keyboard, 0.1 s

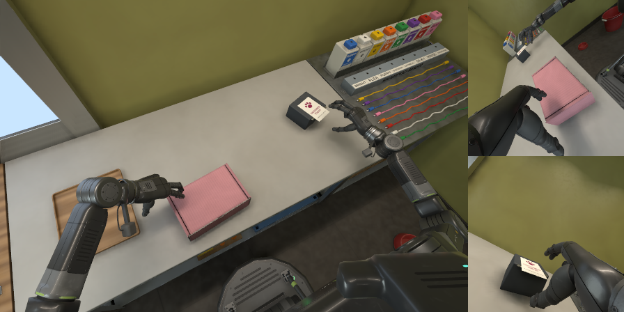R 433 759 619, -57 61 55, -29 -78 56, 86, tips 15 -4 124, 24 97 126, 6 97 126, -10 40 66, -21 39 60. L -186 719 240, -2 100 -1, -84 -2 -54, 96, tips 15 12 123, 24 -106 124, 6 -106 125, -10 -41 66, -21 -39 60. Base. Camera 859, 3 87 49, 100 -4 0

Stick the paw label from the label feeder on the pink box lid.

-
